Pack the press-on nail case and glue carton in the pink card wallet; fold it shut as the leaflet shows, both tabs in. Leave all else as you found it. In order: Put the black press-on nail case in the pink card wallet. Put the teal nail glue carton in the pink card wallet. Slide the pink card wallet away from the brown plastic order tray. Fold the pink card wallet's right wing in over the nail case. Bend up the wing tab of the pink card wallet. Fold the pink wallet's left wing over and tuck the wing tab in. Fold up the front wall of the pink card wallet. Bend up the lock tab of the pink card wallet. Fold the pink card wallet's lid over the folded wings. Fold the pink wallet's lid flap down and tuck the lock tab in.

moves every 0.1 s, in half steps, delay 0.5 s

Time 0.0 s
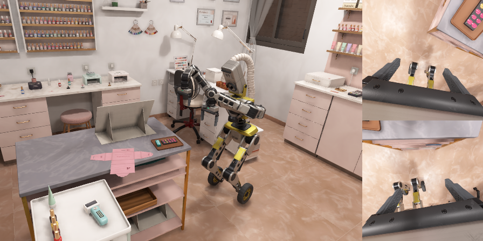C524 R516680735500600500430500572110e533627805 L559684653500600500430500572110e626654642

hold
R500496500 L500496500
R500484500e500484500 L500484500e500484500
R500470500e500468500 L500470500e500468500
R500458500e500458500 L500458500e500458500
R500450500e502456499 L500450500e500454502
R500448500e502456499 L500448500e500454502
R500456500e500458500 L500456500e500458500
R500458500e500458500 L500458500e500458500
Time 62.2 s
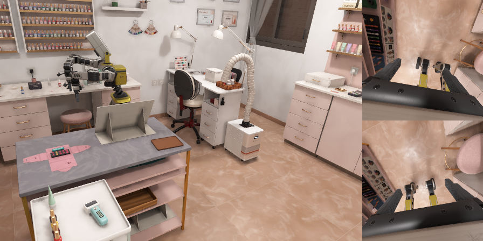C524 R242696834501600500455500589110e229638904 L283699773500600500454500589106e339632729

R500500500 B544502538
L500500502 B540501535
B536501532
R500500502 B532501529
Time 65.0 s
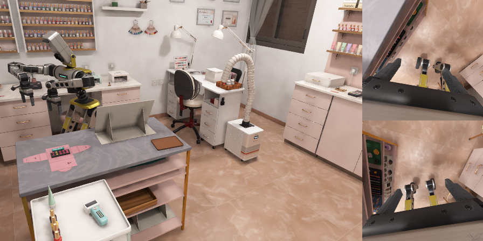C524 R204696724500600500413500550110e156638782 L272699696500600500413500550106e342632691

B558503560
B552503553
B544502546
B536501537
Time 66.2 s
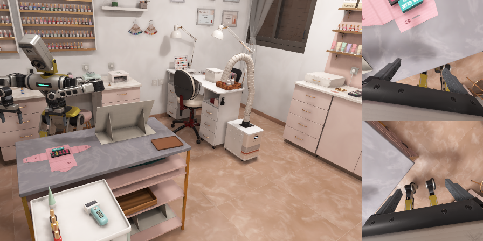C524 R225696641500600501400500506110e157638666 L298699645500600500400500506106e364632671

R501500502 B501500566
B501500571
L500500500 B500500573
R500500500 B500500573
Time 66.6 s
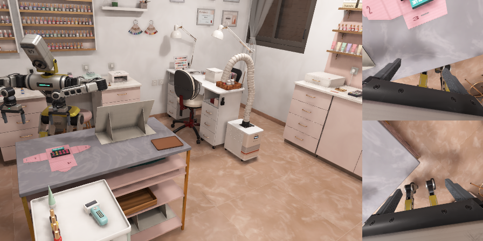C524 R232696639500600500400500499110e161638661 L304699649500600500400500499106e367632678

B500500571
B500500566
B500500558
B500500548
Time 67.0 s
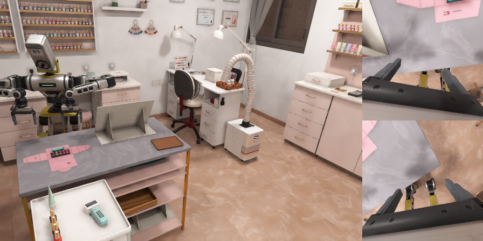C524 R252696637500600500402500479110e178638644 L321699661500600500402500478106e377632700

B500500536
B500500522
R498500500 B500500509
L499500498
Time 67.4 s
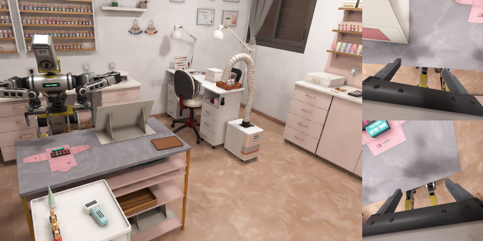C524 R273696638500600500409500459110e199638629 L335699676500600500409500458106e381632727

hold
hold
hold
R487508495500522500500
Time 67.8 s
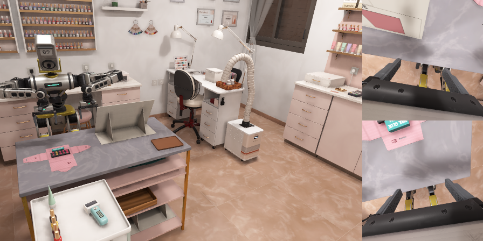C524 R282696641500600500413500450110e212638624 L340699684500600500413500450106e382632742

R479518485500546500500
R486524466500560500500
R501524445500566500500
R516524428500568500500
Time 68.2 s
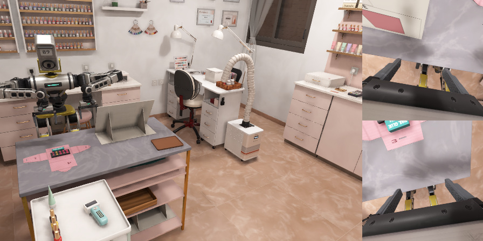C524 R282696640500600500413500450110e212638624 L340699684500600500413500450106e381632742

R527526416500568500500
R535526408500568500500
R540524403500568500500
R543524399498568500500e559512502
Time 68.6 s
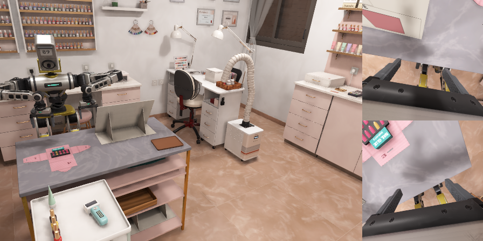C524 R279700635500600500401500483110e208639624 L340699684500600500413500450106e381632742

R545524400498568500500e568512507
R541522407498562500500
R536520420498552500500
R527516441498538500500
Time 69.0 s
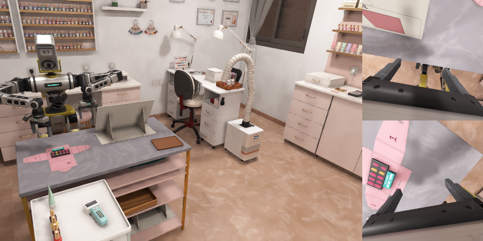C524 R286706613500600501409500541110e215644623 L340699684500600500413500450106e381632742

R518510461498524500500
R511504482498512500500
hold
hold
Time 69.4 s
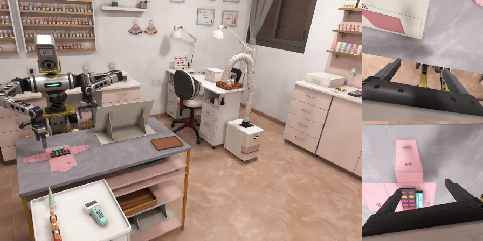C524 R294711595500600501433499575110e227646624 L340699684500600500413500450106e381632742

hold
hold
hold
hold
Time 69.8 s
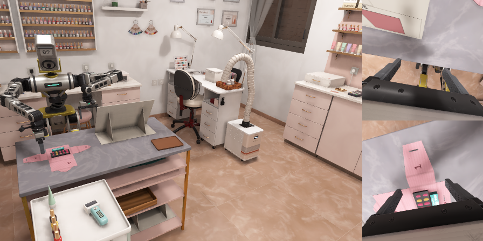C524 R297713588500600500447500585110e237649627 L340699684500600500413500450106e381632742

R500512498
R501528494
R503544495
R503550497500502500500
R502544499
R500532500
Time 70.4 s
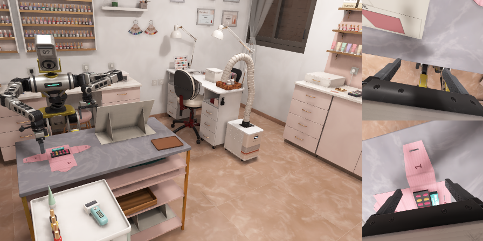C524 R297713588500600500446500584110e237649627 L340699684500600500413500450106e381632742

R500520500
R500510500
R502506500
R502506500
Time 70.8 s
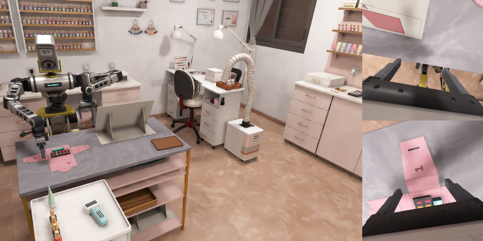C524 R297722587500600500447500585110e240654628 L340699684500600500413500450106e381632742

hold
hold
R498502500500500500477
hold
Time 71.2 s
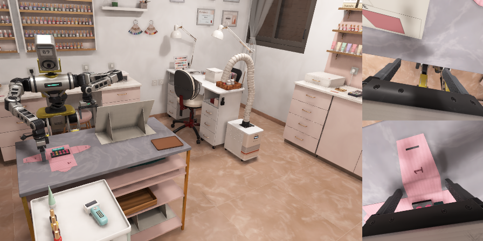C524 R297726587500600500447500585110e241657629 L340699684500600500413500450106e381632742

hold
R500502498
hold
hold
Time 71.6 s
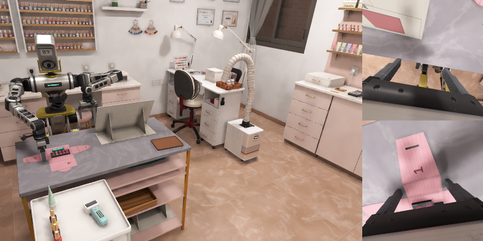C524 R298727587500600500447500585109e241657629 L340699684500600500413500450106e381632742

R500500500
R498498501
R487498517
R474498537
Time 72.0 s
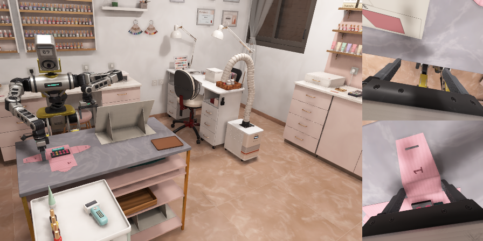C524 R297727587500600500447500585091e241657629 L340699684500600500413500450106e381632742

R462498552
R458498562
R457500564
R457500564
R456500563
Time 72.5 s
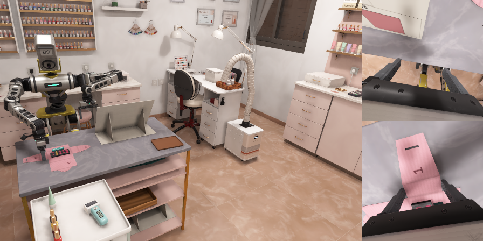C524 R296726589500600500447500585091e238656628 L340699684500600500413500450106e381632742

R456500563
R458500562e455488499
R458498562e454488501
R458498562e458492502
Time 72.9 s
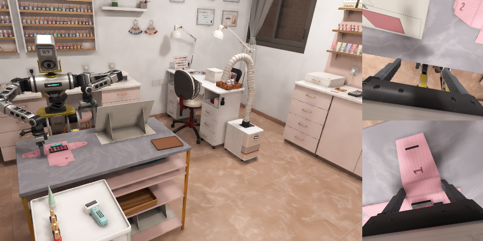C524 R288726601500600499447501585091e222653624 L340699684500600500413500450106e381632742

R458502560e462494503
R468500546
R480500532
R490500516
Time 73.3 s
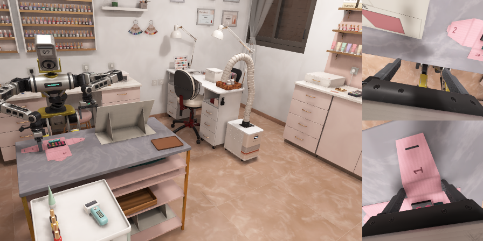C524 R279726615500600500447500585091e210651623 L340699684500600500413500450106e381632742

R497500505
hold
hold
hold
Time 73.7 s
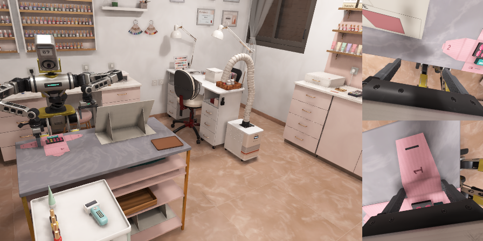C524 R270726628500600500447500585091e202650624 L340699684500600500413500450106e381632742

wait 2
R500500500500500500515 L486504488497500503491
R500496500 L472510472496500507474
R500480500 L455518456493498513500
R499462498500496500489 L442524442490498516479
R489458493500482500500 L434526434487498519500
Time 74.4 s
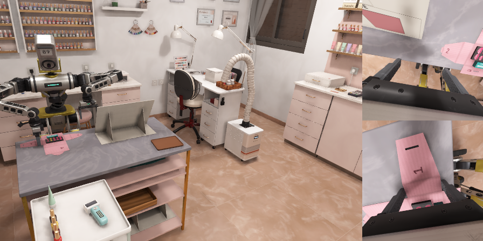C524 R269726630500600500447500585091e201650624 L340699684500600500413500450106e381632742

R477468486500466500483 L427528428486498521479e481518436
R470484480500452500500 L425530428486498521500
R465496477500440500484 L425530428486498521479
R463502476500436500500 L425528428486498521500
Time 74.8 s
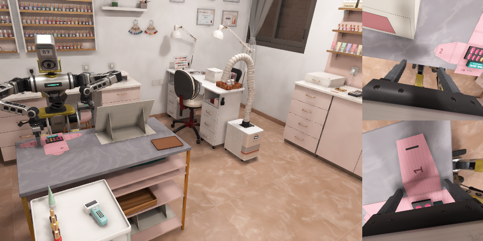C524 R269724630500600500447500585106e200649624 L334701678495600497414494450080e381633736

R463504476500434500484 L425528428486498521483
R463504476500434500500 L434530434487498519500
R465502477500434502484e473494510 L446532445488498516500e477534459
R465502477500436502500e472492512 L465534467491498510500e481524477
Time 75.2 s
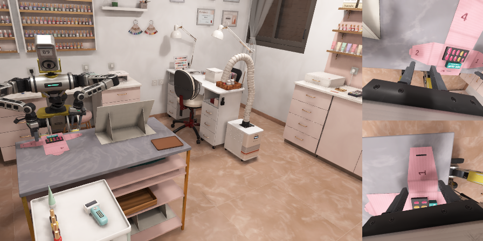C524 R264718626500600500425500566064e193646626 L317708662478597487417475450023e376639719

R465502477500436500484 L485534484
R463504476500434500500 L497526495
R463504476500436500486 L500516498
R466512477500442500500 L502510500500500502500
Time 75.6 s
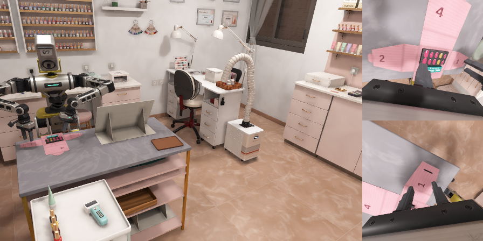C524 R257718622501600500404501528046e187646628 L303714649466592479422460452000e371646710

R472524481500452502500 L502508500
R482532489500472502500 L502508500
R493532494500490500500
R499522498
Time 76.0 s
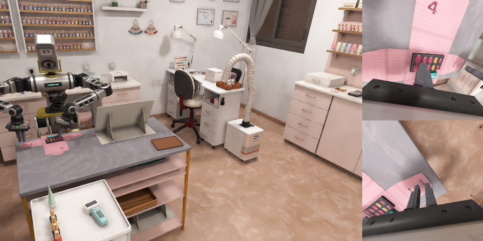C524 R249719617500600500402500479014e180646630 L298720644462589476424455452000e368650706

R502512500
R502508500
R500508500
hold
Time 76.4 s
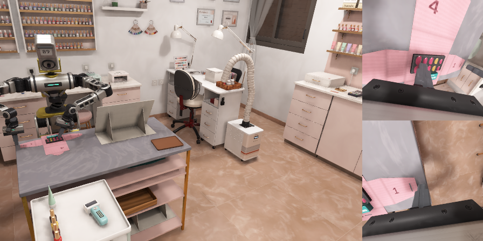C524 R243723613500600500415500448000e177648632 L298721644461589475425454453000e368651707

hold
hold
hold
hold
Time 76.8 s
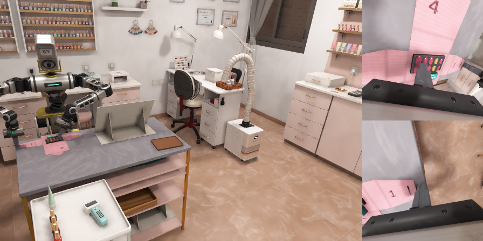C524 R243727613500600500415500447000e177649632 L298721644461589475425454453000e368651707

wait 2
R502504500
R503502503
R505502505
R505502505
R505502505
R507502504500498500500
R507502504
R507500504
R505496503
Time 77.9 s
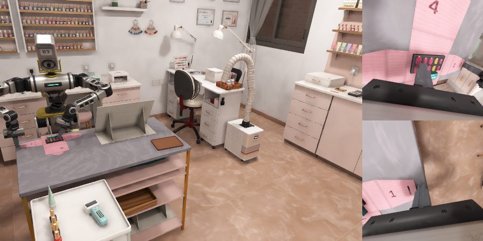C524 R243727613500600500415500447000e177649632 L298721644461589475425454453000e368651707

R502492500
R503484503
R503478503502500499500
R507472504506500491500
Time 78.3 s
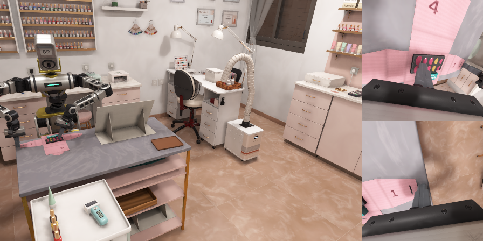C524 R244727614500600500416500446000e178649631 L298721644461589475425454453000e368652707

R509468504511500482500
R515466508514500477500
R518464511517500473500
R523464514517500471500
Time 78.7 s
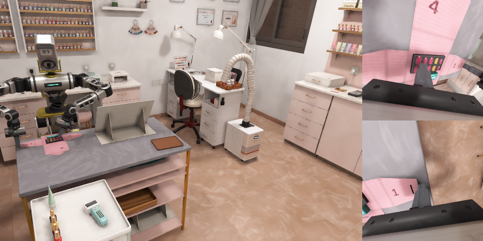C524 R244725614500600500416499446000e178648632 L298721644461589475425454453000e368651707

R527466517517500471500
R530472520517500473500
R534476521516500477500e496498501
R536480521512500484500e503496495
